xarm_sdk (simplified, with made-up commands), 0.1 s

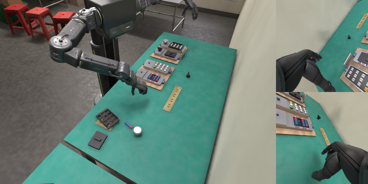R 512 -202 73, -3 -4 -100, 56 83 -5, 39, tips 13 4 105, 13 75 106, 5 37 63, -8 34 55, -18 33 50. L 328 465 265, 0 0 -100, -100 0 0, 81, tips 13 10 103, 18 -89 104, 3 -90 105, -11 -90 102, -24 -88 86. Base. Camera 985 -664 763, -51 48 -72, 69 73 0
right.set_servo_cartesian([511.6, -201.6, 73.3, -177.1, 0.0, 146.1])
right.set_gripper_position(412)
right.move_thumb(12.6, 4.2, 104.5)
right.move_index(13.1, 74.9, 105.8)
right.move_middle(5.2, 36.9, 62.7)
right.move_ring(-8.4, 33.9, 55.4)
right.move_little(-18.4, 33.1, 49.5)
left.set_servo_cartesian([327.6, 464.6, 264.5, 179.9, -0.1, -90.0])
left.set_gripper_position(850)
left.move_thumb(12.7, 10.4, 103.3)
left.move_index(17.7, -89.1, 104.2)
left.move_middle(3.4, -89.5, 105.2)
left.move_ring(-10.5, -90.1, 102.1)
left.move_little(-23.7, -87.9, 85.7)
base.move(0.0, 0.0, 0.0)

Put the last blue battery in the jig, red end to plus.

right.set_servo_cartesian([532.7, -239.3, 71.7, -177.5, 0.0, 133.1])
right.set_gripper_position(413)
right.move_thumb(12.5, 4.3, 104.5)
right.move_index(13.2, 75.3, 105.8)
right.move_middle(5.2, 36.9, 62.8)
right.move_ring(-8.4, 33.8, 55.1)
right.move_little(-18.0, 33.2, 49.0)
left.set_servo_cartesian([327.6, 464.8, 264.3, 179.9, -0.1, -90.0])
base.move(0.2, -0.1, 0.0)
